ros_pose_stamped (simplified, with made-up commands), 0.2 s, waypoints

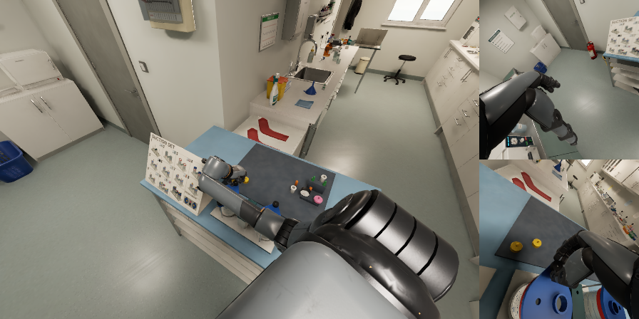R 525 -347 168, 0 -1 -100, 3 -100 1, 23, tips 16 27 123, 25 65 124, 6 67 124, -14 43 56. L 371 482 601, 0 0 -100, -100 0 0, 96, tips 17 13 122, 29 -106 123, 6 -107 125, -18 -107 121. Base. Head -38 45. Camera 115 -50 825, 56 -44 -71, -62 -79 0
right_pose: {position: {x: 0.5254, y: -0.3469, z: 0.1680}, orientation: {x: 1.000, y: 0.014, z: 0.000, w: 0.003}}
right_gripper: {position: 0.0229}
right_thumb: {thumb_x: 0.0165, thumb_y: 0.0266, thumb_z: 0.1231}
right_index: {index_x: 0.0252, index_y: 0.0649, index_z: 0.1242}
right_middle: {middle_x: 0.0056, middle_y: 0.0670, middle_z: 0.1240}
right_ring: {ring_x: -0.0136, ring_y: 0.0429, ring_z: 0.0561}
left_pose: {position: {x: 0.3714, y: 0.4818, z: 0.6008}, orientation: {x: 0.707, y: -0.707, z: 0.000, w: 0.000}}
left_gripper: {position: 0.0960}
left_thumb: {thumb_x: 0.0169, thumb_y: 0.0127, thumb_z: 0.1219}
left_index: {index_x: 0.0291, index_y: -0.1060, index_z: 0.1235}
left_middle: {middle_x: 0.0056, middle_y: -0.1069, middle_z: 0.1246}
left_ring: {ring_x: -0.0180, ring_y: -0.1070, ring_z: 0.1210}
base: {forward: 0.0000, left: 0.0000, turn_left: 0.000}
head: {pan: -0.665, tilt: 0.785}

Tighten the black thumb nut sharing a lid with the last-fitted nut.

right_pose: {position: {x: 0.5245, y: -0.3466, z: 0.1678}, orientation: {x: 1.000, y: 0.018, z: 0.000, w: 0.003}}
right_gripper: {position: 0.0309}
right_thumb: {thumb_x: 0.0164, thumb_y: 0.0216, thumb_z: 0.1231}
right_index: {index_x: 0.0257, index_y: 0.0704, index_z: 0.1242}
right_middle: {middle_x: 0.0056, middle_y: 0.0720, middle_z: 0.1240}
right_ring: {ring_x: -0.0136, ring_y: 0.0424, ring_z: 0.0591}
left_pose: {position: {x: 0.3708, y: 0.4814, z: 0.6011}, orientation: {x: 0.707, y: -0.707, z: 0.000, w: 0.000}}
head: {pan: -0.663, tilt: 0.785}
